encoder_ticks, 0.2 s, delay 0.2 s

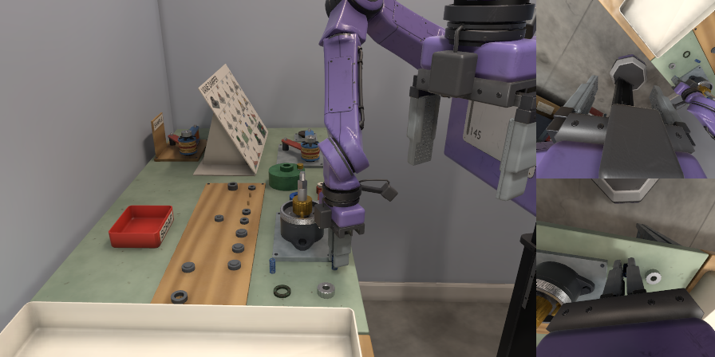R joints 125 3 43 109 -45 -50 81, 401 -14 28, 0 0 -100, -15 99 0, 11. L joints 152 68 61 118 73 134 -159, 374 282 332, 0 0 -100, 38 -92 0, 94. Torso joints 776. Base. Camera 616 648 500, -11 -91 -41, -99 14 -3
3469,2080,2537,3284,1532,1481,2966,11,3778,2816,2737,3387,2879,3574,245,94,776,0,0,2048

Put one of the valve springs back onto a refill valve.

3571,2304,2610,3363,1611,1264,2702,0,3777,2815,2738,3388,2880,3572,247,94,777,0,0,2048
